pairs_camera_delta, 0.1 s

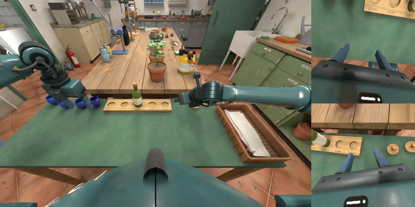R 138 -24 544, -22 6 97, 95 -22 22, 60. L -315 11 435, 3 68 74, 99 6 -9, 78. Base. Head 0 45. Camera 1297, 0 -71 -71

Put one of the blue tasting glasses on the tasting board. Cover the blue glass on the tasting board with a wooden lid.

R: position x=+39 y=-1 z=+2 rotation rx=-1.5 ry=+2.5 rz=+1.8 grip=-4 | L: position x=-8 y=-12 z=+15 rotation rx=+2.0 ry=+3.5 rz=+2.1 | base forward=+0 left=+0 turn_left=+0.0 | head pan=+0.1 tilt=-0.1
